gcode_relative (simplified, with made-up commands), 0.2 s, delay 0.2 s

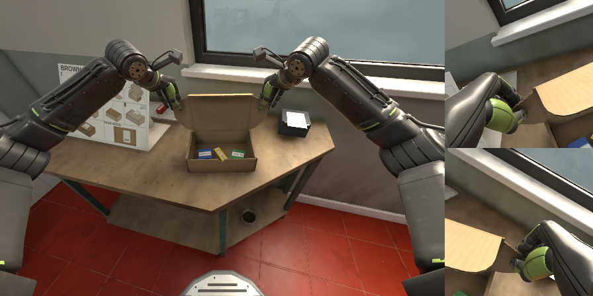R 617 -137 184, 8 25 -96, 99 -13 5, 0, tips 16 36 123, 21 47 125, 5 48 123, -12 48 122, -27 49 109. L 612 152 182, 8 -26 -96, -100 -7 -7, 0, tips 16 -38 122, 21 -50 124, 6 -49 124, -13 -48 121, -27 -49 109. Base. Head 0 44. Camera 106 0 460, 72 0 -69, 0 -100 0

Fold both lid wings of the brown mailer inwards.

T1 G91 G1 X-7.1 Y3.8 Z-0.1 A2.4 B0.5 C-8.4 S0.0
